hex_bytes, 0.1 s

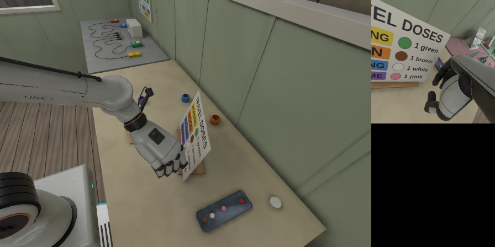R -47 527 306, -1 100 2, 87 2 -49, 7, tips 24 46 155, 25 88 157, 9 62 105, -14 57 94, -30 56 84. Base. Camera 625, 3 72 69, 100 -4 0

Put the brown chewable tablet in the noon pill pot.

79890E847808802818F2E800800800800800800800800800800800800800800800800800800
